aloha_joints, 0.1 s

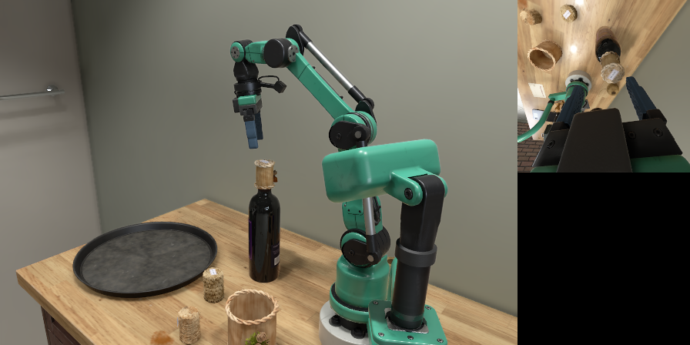R joints 34 12 53 -5 97 -34, 223 -169 343, -14 -1 -99, 0 -100 1, 61. Camera 87 682 562, 14 -94 -32, -99 -15 0
[0.593, 0.203, 0.923, -0.086, 1.684, -0.599, 0.81]

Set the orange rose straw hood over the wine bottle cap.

[0.570, 0.264, 0.832, -0.082, 1.687, -0.576, 0.81]
